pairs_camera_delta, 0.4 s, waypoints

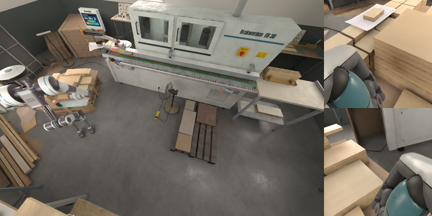R -1700 -287 2182, -52 3 85, 67 -61 42, 0, tips 29 54 100, 26 59 154, 9 55 93. L -2208 -251 2146, 36 21 91, 83 38 -42, 0, tips 30 -55 100, 26 -60 154, 9 -55 93. Base. Camera 2154, 1 -54 -84

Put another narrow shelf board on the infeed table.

R: position x=-10 y=+10 z=+81 rotation rx=-0.4 ry=+0.1 rz=+1.1 thumb thumb_x=+0 thumb_y=+0 thumb_z=+0 index index_x=+0 index_y=+0 index_z=+0 | L: position x=-2 y=+6 z=+84 rotation rx=+0.4 ry=+0.0 rz=+0.2 thumb thumb_x=+0 thumb_y=+0 thumb_z=+0 index index_x=+0 index_y=+1 index_z=-1 | base forward=+0 left=+0 turn_left=+0.0
